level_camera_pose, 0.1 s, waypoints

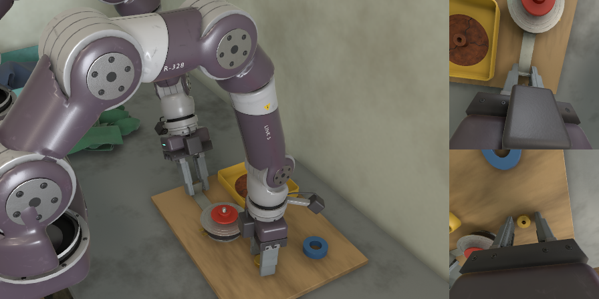R 79 759 697, 0 100 0, 26 0 -96, 44. L -53 751 894, 22 88 -41, -87 -1 -49, 26. Base. Camera 786, 1 59 81, 100 -1 0
R520690424500600500526500404044 L487688473522588459413499451026 B500500500

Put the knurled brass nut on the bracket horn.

R520690424500600500526500404000 L487688473523588459413499450000
